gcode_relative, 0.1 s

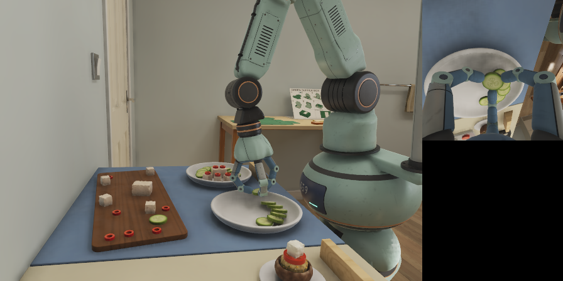R 279 123 38, -20 9 -98, -80 55 22, 33, tips 0 -24 132, 21 12 132, -21 11 132. Base. Camera 525 780 309, -17 -96 -20, -98 17 3

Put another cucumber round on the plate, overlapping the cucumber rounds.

G91 G1 X-0.3 Y-0.2 Z-3.0 A0.0 B0.0 C0.0 S17.5
